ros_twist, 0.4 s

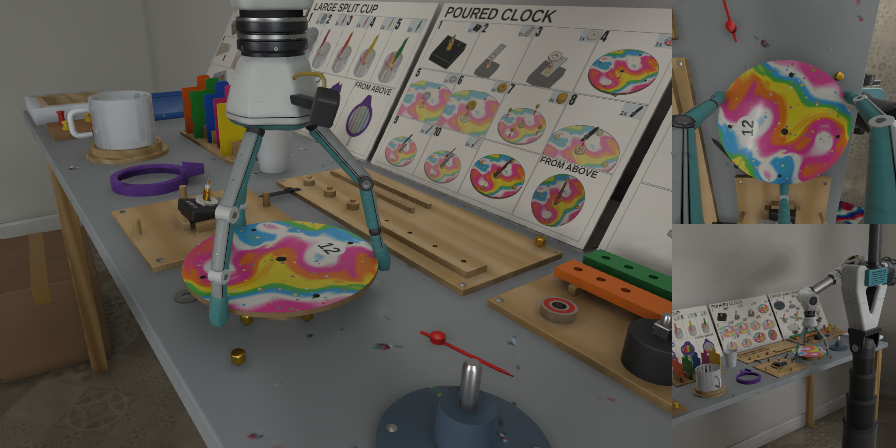R 412 -96 33, 0 -1 -100, -86 52 0, 175, tips 0 -100 197, 87 50 197, -85 50 198. Camera 178 -519 284, 53 75 -39, 82 -58 0

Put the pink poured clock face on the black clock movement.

twist: {linear: {x: 0.001, y: -0.001, z: -0.015}, angular: {x: 0.00, y: 0.00, z: 0.00}}
gripper: {position: 0.171}
thumb: {thumb_x: 0.000, thumb_y: -0.004, thumb_z: 0.001}
index: {index_x: 0.000, index_y: 0.002, index_z: 0.000}
middle: {middle_x: -0.004, middle_y: 0.001, middle_z: 0.000}
